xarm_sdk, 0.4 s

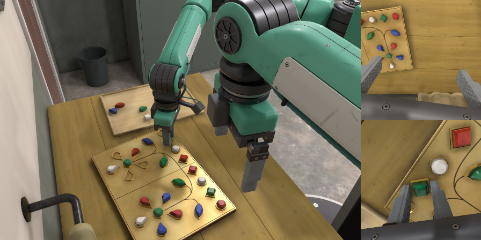R 580 -216 837, 0 0 -100, 45 89 0, 28. L 537 128 1115, 0 0 -100, 0 100 0, 110. Camera 692 427 1465, -17 -74 -65, -97 22 0
right.set_servo_cartesian([579.6, -216.4, 836.7, -179.9, -0.2, 153.0])
right.set_gripper_position(219)
left.set_servo_cartesian([536.5, 127.6, 1114.7, 179.9, -0.1, -179.9])
left.set_gripper_position(850)

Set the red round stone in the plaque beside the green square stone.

right.set_servo_cartesian([574.4, -230.1, 861.4, -179.8, -0.1, 152.9])
left.set_servo_cartesian([536.7, 127.5, 1114.7, 179.9, -0.1, -179.9])
